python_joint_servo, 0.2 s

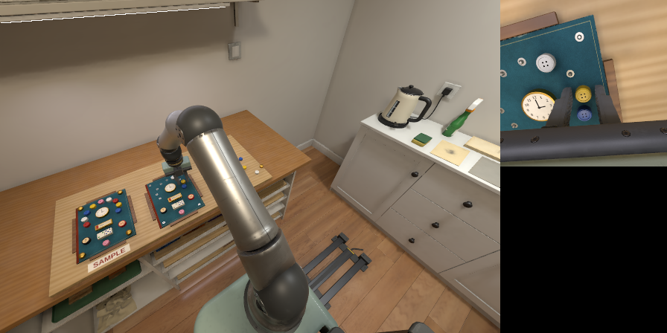R joints 0 48 8 84 -7 49 20, 636 59 34, 0 1 -100, -16 -99 0, 30. Torso joints 487. Base. Camera 0 105 700, 58 -39 -72, -56 -83 0
arm.servo_j([-0.004, 0.830, 0.142, 1.468, -0.131, 0.856, 0.345])
arm.gripper.move(0.030)
torso.move(0.487)
base.move(0.000, 0.000, 0.000)

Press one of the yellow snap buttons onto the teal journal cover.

arm.servo_j([-0.002, 0.820, 0.144, 1.468, -0.128, 0.866, 0.342])
arm.gripper.move(0.035)
